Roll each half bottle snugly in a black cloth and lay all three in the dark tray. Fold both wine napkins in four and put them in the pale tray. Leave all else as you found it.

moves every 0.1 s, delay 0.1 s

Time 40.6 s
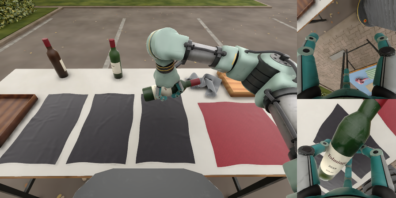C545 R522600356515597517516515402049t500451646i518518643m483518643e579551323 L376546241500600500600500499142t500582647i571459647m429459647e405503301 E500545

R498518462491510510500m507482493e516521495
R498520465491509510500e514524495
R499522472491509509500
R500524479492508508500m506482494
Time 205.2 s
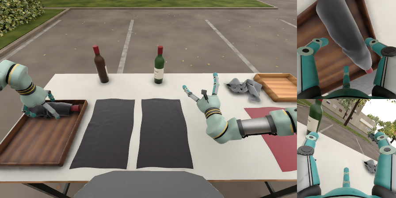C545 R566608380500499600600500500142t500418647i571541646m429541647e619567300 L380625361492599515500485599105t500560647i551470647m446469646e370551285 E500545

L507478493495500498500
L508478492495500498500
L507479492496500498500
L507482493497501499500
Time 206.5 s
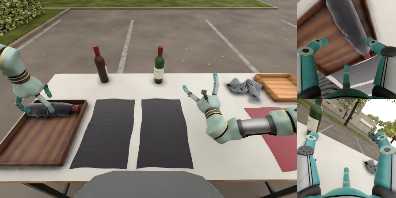C545 R566608380500500600600500500142t500421647i568539647m432539647e618567300 L384614357496600506500494600098t500558647i549472647m450471646e370546285 E500545

R481500513499498500500 L511493491499500499500t500492500i490506500m511506500
R476501518499498500500t500508502i489494503m511494503 L515491488t500495500i490506500m510506500
R470501522498497500500t500501500i499500500m501500500 L519489485499500499500t500495500i495503500m509505500
R467502524498497500500t500507501i488494502m511494502 L523488483498500499500t500490500i495503500m504503500
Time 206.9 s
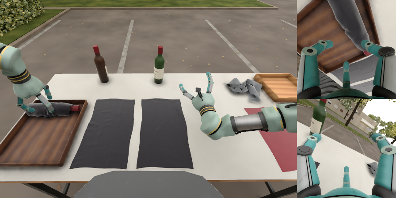C545 R558609386498500600600500502127t500427648i562535648m438536648e611568306 L389611354497600505500495600072t500548647i537479647m463479646e369545283 E500545

R467502524498497500500t500497499i504502499m496502498 L525488482498500499500t500499500
R468503523498497500500i504502499 L526489482498500499500t500494499i490506498m508505499
R470503523498497500500t500496499 L527490481t500495500i498501500m501501500
R472502522498496500500e471496517 L527491481498500499500t500492499i494504499m506504499
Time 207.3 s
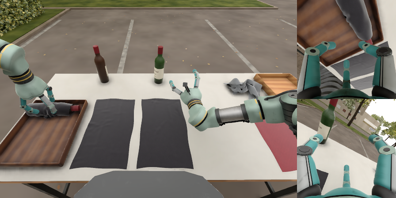C545 R546611395494503600600500506130t500426647i563536648m437536647e601568313 L397608348498600503500497600059t500542646i530482646m469482646e369543282 E500545

R476502520e472497515 L528492481498500498500t500497500i503498500m498498500
R479502518498497500500 L529494481
R482503517498497500500 L530495480m497498501
R484503516498497500500 L530497480499500499500
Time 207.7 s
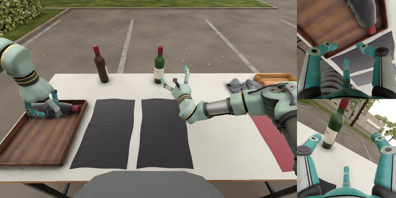C545 R537612403490505599599500510132t500425647i564537647m436537647e592567317 L408606341500600501500499600057t500537646i532482646m469482646e369542281 E500545

R486503515499497500500 L530498480
R486503514 L531498480
R487503514499498500500 L532498479
R488504513 L533498479e507498511
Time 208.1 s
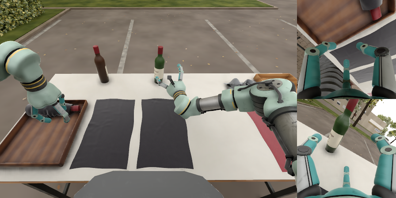C545 R531614409487506599599500513133t500425647i564537647m436537647e586568320 L418605334500600501500499600059t500537646i533481646m468481647e370543283 E500545

R489503512499499500500 L534499478e509496513
R491503511499499500500 L534499478
R492503510499498500500 L535499478
R494503509 L534498479
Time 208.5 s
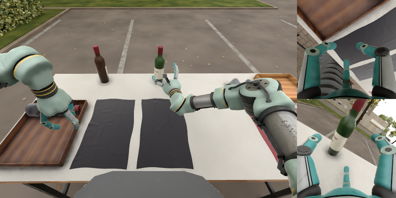C545 R527616414485508599599500515133t500425647i564537647m436537647e580568321 L430606327500600501500499600059t500537646i533481646m468481647e373542287 E500545

R496503507 L531498481
R498502505499499500500 L526499484
R499501502 L520499488
R500500501 L514498492
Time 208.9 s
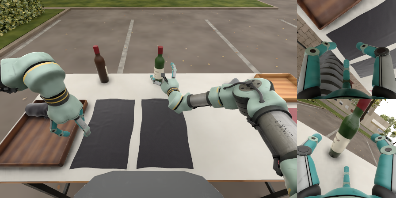C545 R525617417484509598599500516133t500425647i564537647m436537647e577569322 L441606320500600501500499600059t500537646i533481646m468481647e377542293 E500545

L507498495
L503499497
hold
hold
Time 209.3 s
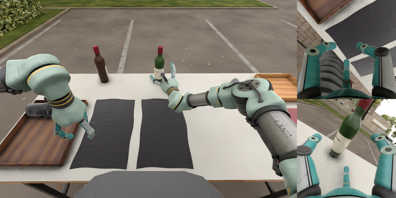C545 R525618417483509598599500517133t500425647i564537647m436537647e577569322 L443606319500600500500500600059t500537646i533481646m468481647e377542294 E500545

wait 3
R502499499 L501499499
hold
hold
R502498498
L501499499
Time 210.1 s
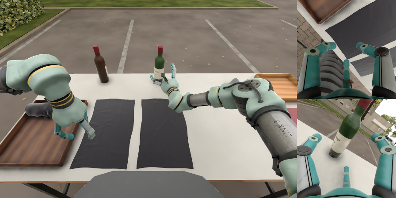C545 R525618417483509598599500517133t500425647i564537647m436537647e577569322 L443606319501600500500500600059t500537646i533481646m468481647e377542294 E500545

hold
R500498499t500503500i499499500m502499500
R500499502t500506500i497498500m504497500
R499499505
R498500510i497498500m503498500
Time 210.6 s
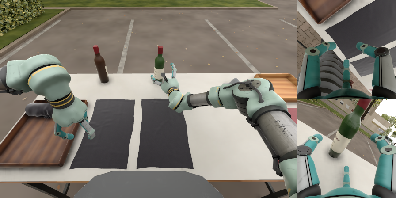C545 R525618418483509598599500517126t500430647i562536647m438535647e577569322 L443606319500600500500500600059t500537646i533481646m468481647e377542294 E500545

R497500514t500502501i495497501m506497501
R497500519t500498500i500500499m501500500
R496500523t500503501i495497501m506497501e476513502
R495500526t500512501i484491501m516491501e473519500
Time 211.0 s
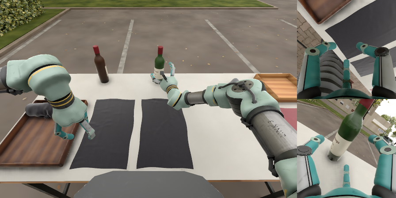C545 R524618424483509598599500517120t500431647i559534647m442533647e571572323 L443606319500600500500500600059t500537646i533481646m468481647e377542294 E500545

R495501527t500500499i501501499m498501499
R496501524i505503499
R497500520
R498499515501500499500
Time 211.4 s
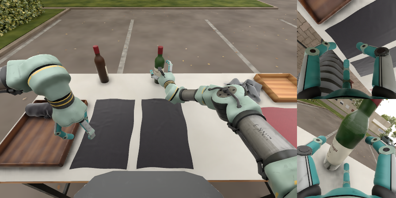C545 R522619434483509598599500517116t500432647i557533647m443533647e560578323 L443606319500600500500500600059t500537646i533481646m468481647e377542294 E500545

R499498510m498501500
R500499504500500500500
hold
hold
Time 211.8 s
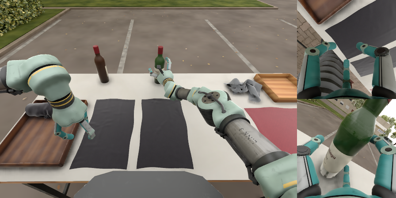C545 R522620438483508598599500517121t500431646i559534647m440534647e554581322 L443606319501600500500500600059t500537646i533481646m468481647e378542294 E500545

hold
R501497497
hold
Rt500508500i495497499m506497500
Rt500513500i491495499m511494500
Rt500512500i490495500m510494500
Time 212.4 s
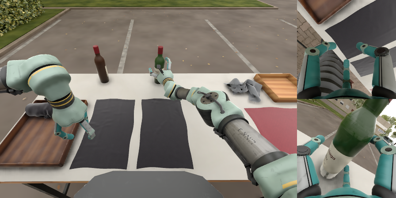C545 R522620438483509598599500517110t500438646i555531646m445532647e553581322 L443606319501600500500500600059t500537646i533481646m468481647e378542294 E500545

Rt500507500i489494500m510494500
Rt500503500i489494500m510494500
Rt500503500i490494500m510494500
Rt500505500i490494500m510494500
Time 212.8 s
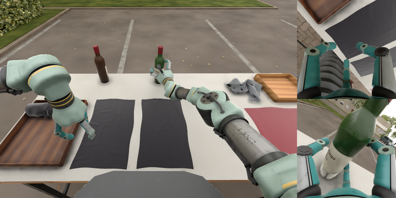C545 R522620438483509598599500517086t500445646i542525646m457525647e553581322 L443606319501600500500500600059t500537646i533481646m468481647e378542294 E500545

Rt500508500i490494500m510494500
Rt500509500i490494500m510494500
Rt500512500i491495500m510494500
Rt500499500i496497500m504497500
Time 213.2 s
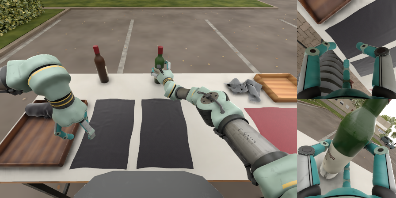C545 R522620438483509598599500517067t500452647i533520647m466521647e553581322 L443606319500600500500500600059t500537646i533481646m468481647e377542294 E500545

Ri496497500m505496500
Rt500503500i496496499m504496499
Rt500515498i485490495m516489495
Rt500525495i475484488m526483488
Rt500528493i471482485m529481485
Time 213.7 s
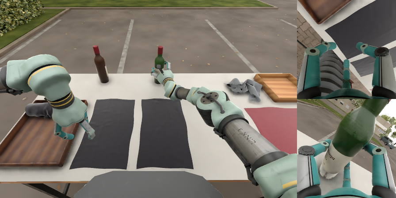C545 R522620438483509598599500517060t500453647i527518646m472520646e553581322 L443606319500600500500500600059t500537646i533481646m468481647e377542294 E500545

Ri477483487
Rt500528493i481483489m518481489
Ri488484492m512483492
Ri488483492m511482492
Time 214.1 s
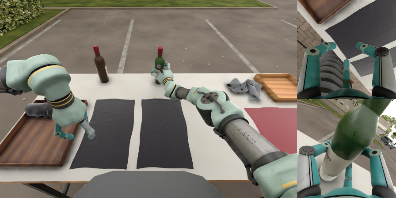C545 R522620438483508598599500517043t500456646i514516642m486518642e553581322 L443606319501600500500500600059t500537646i533481646m468481647e377542294 E500545

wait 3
Ri489481491
hold
hold
R500493496i490480491m510481492
R500486495
R501477494
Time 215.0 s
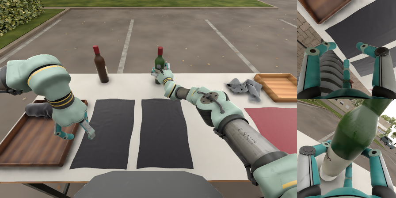C545 R521619438483509598599500517043t500456646i514516642m486518642e555579322 L443606319501600500500500600059t500537646i533481646m468481647e377542294 E500545

R503468493
R502466489498502502500i493480492m512481491 L501498498
R501468486496504504500
R500472481493507507500
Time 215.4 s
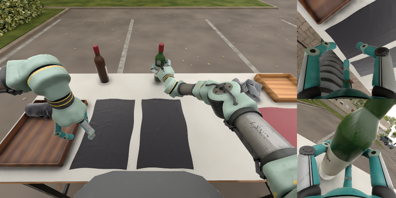C545 R521611435484510598599501516042t500455646i512516642m485517643e564569324 L443606318501600500500500600059t500537646i533481646m468481647e377542293 E500545

R500476477491509508500
R500479471490510508500t500528492i494479492m511482491
R500480468490510508500
R500483465490510509500
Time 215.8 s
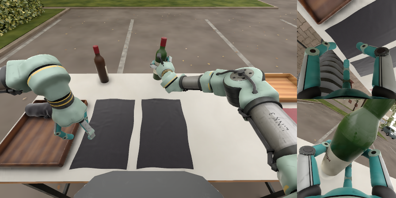C545 R521603427494519598599511504042t500455646i513516642m485517643e571559324 L443606319501600500500500600059t500537646i533481646m468481647e377542293 E500545

R499484465490510509500
R499487464490510509500i495478493m510482492
R500488466490510509500
R500491468490511509500
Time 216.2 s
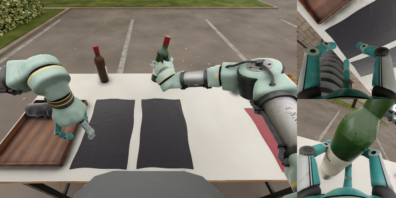C545 R521599415503531595597521490042t500455646i513516642m485517643e576553324 L443606319501600500500500600059t500537646i533481646m468481647e377542293 E500545

R499492471490511509500
R499495474490511509500t500528493i487484491m514483490e496491501 Le502501502
R500496475490511509500
R500497477490511509500
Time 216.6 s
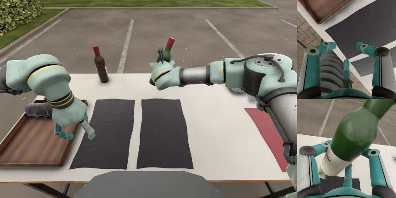C545 R521598405511544589592529474042t500456646i512516642m485517643e576550324 L443606319500600500500500600059t500537646i533481646m468481647e377542294 E500545

R500497478490510509500
R500497478490510509500t500526493i492483492m514484490
R500497479490510509500t500525494i492484493m513484491
R500498479490510509500
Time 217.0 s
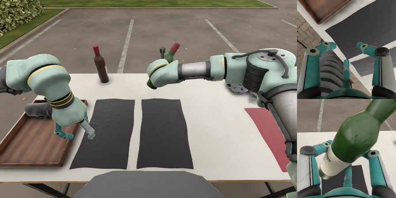C545 R521598397517556581584534459041t500456646i510518641m485517643e575547324 L443606319501600500500500600059t500537646i533481646m468481647e377542294 E500545

R500498480490510509500t500524494i493484494m512484492
R500499480490511509500i494484494
R500498480490511509500m511485492
R500499480490510509500t500523494
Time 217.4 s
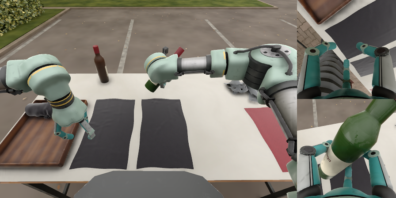C545 R521599390520567571574537444042t500456646i510518642m485517643e574544324 L443606319501600500500500600059t500537646i533481646m468481647e377542294 E500545

R500499480490510509500
R501500481490510508500
R501500481490510508500
R501500480490510509500i495485494
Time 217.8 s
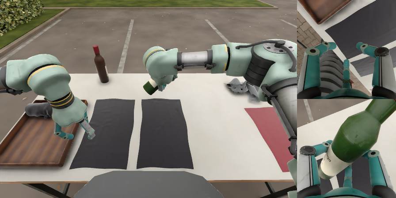C545 R521601383520578559562537431042t500456646i510518642m485517643e574542324 L443606319501600500500500600059t500537646i533481646m468481647e377542294 E500545

R501500479490510509500
R501501479490510509500
R501501479490510509500
R501501478490510509500
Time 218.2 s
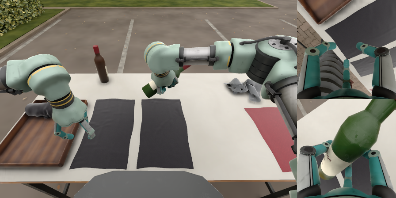C545 R520602375518587547549533419042t500457646i511518642m485518643e575540323 L443606319501600500500500600059t500537646i533481646m468481647e377542294 E500545

R501502477490510509500
R501502476490510508500
R500503475490510508500
R500503473490510508500
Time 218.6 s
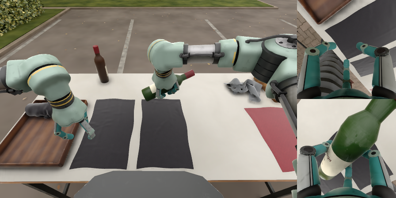C545 R520604367514593533535527410042t500457646i511518642m485518643e578539322 L443606319501600500500500600059t500537646i533481646m468481647e377542294 E500545

R501505470490510509500
R502507466491510509500i493484493
R502511461491510509500
R501514459490510509500
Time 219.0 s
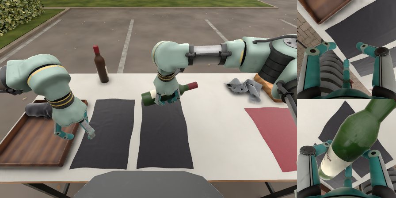C545 R520608356507598520520519404042t500456646i511518642m486518643e583540321 L443606319501600500500500600059t500537646i533481646m468481647e377542294 E500545

R501517459490510509500
R501519462490510508500
R501522467490510508500
R501524475491509507500
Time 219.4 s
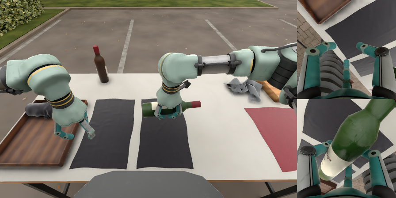C545 R520615342498600508506508400042t500456646i511518642m486518643e589546320 L443606319501600500500500600059t500537646i533481646m468481647e377542294 E500545

R502526482493507506500
R501526489496504504500
R501525493
R501520496
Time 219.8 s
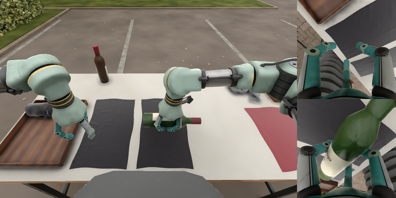C545 R520626336491600500498499400042t500456646i511518642m486518643e592555319 L443606319500600500500500600059t500537646i533481646m468481647e377542294 E500545

R501515497
R501507498
hold
hold
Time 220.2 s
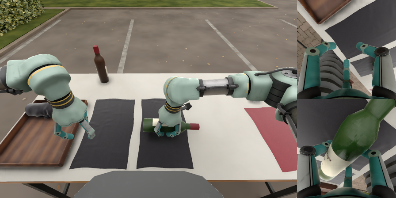C545 R520632335491600499498499400042t500456646i511518642m486518643e592558318 L443606319500600500500500600059t500537646i533481646m468481647e377542294 E500545

R500497499
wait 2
R501499499
R501501500
R501503501501499500500
R501505501
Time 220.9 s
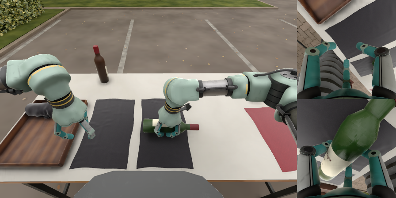C545 R520633335491600499498499400042t500456646i511518642m486518643e592559319 L443606319500600500500500600059t500537646i533481646m468481647e377542294 E500545

R500506501501499500500
R500507501501499500500
R501505502
R501503501500499500500
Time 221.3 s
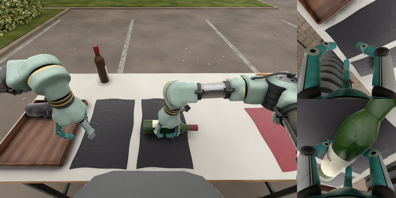C545 R520636336491600500499500400042t500456646i511518642m486518643e591562318 L443606319500600500500500600059t500537646i533481646m468481647e377542294 E500545

R501500500
R500498499
hold
hold
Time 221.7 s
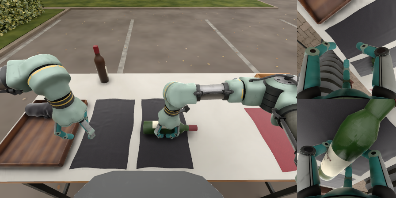C545 R520638337491600499500499400042t500456646i511518642m486518643e591563318 L443606319500600500500500600059t500537646i533481646m468481647e377542294 E500545

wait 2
R501497499
R501498499
R501499499
R500499499
R500499498
R500499498
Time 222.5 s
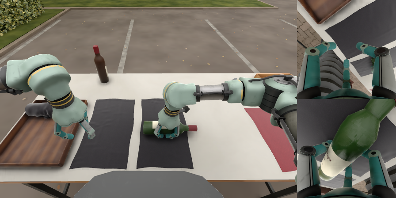C545 R520638337491600499500499400042t500456646i511518642m486518643e591563318 L443606319500600500500500600059t500537646i533481646m468481647e377542294 E500545

R501499498
R501499499
R501499499
R500499499
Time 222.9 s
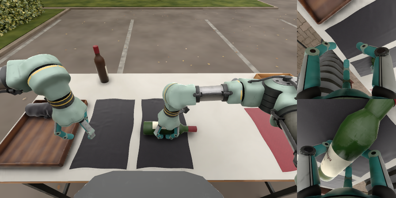C545 R520639337491600500500500400042t500456646i511518642m486518643e591564318 L443606319500600500500500600059t500537646i533481646m468481647e377542294 E500545

R501500499
R501501499
R501497499
hold
hold
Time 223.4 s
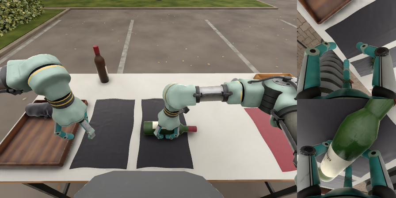C545 R520639337491600500500500400041t500456646i511518642m487517642e591564318 L443606319500600500500500600059t500537646i533481646m468481647e377542294 E500545

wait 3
R500498499i491489494m511489493
Rt500513498i501495500m500496499
R500498499500500499500t500497500i521507505m480507504
Rt500486501i535514505m467514504
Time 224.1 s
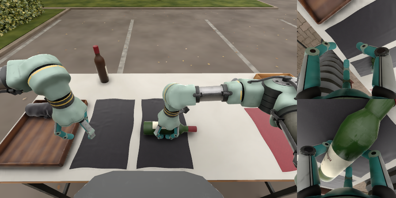C545 R520639337491600500500500400043t500457646i512519642m486519643e591564319 L443606319500600500500500600059t500537646i533481646m468481647e377542294 E500545

Rt500483501i538515503m464515503
R501498498500500499500t500487500i531510499m475507500
R502500498t500496500i525508498m489500500
R502500498500500499500i520504498m497497500
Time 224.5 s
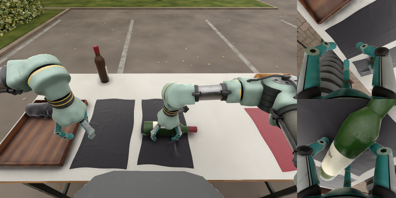C545 R520639337493600499500499400100t500441647i547530646m450531647e590563319 L443606319501600500500500600059t500537646i533481646m468481647e378542294 E500545

Ri513502498
R501499499500500499500i508500499
R501498499i496498501
R501498499501500499500i490497502
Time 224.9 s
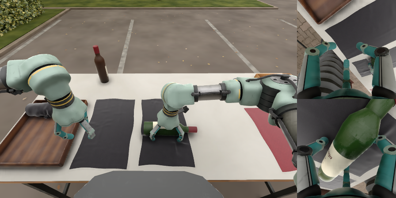C545 R520639337494600499500499400109t500442647i562533644m449529647e589563319 L443606319500600500500500600059t500537646i533481646m468481647e377542294 E500545

R501498499501500499500i489497502
hold
R500498499
hold
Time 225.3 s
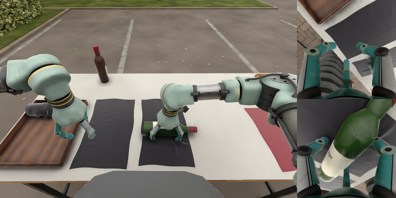C545 R520639337495600500500500400101t500442647i552529647m449529647e589562320 L443606319500600500500500600059t500537646i533481646m468481647e377542294 E500545

hold
hold
R501496499500500499500t500499500i501501500m499501500
R501493499 L502499499
R500489499500500498500 L503499499
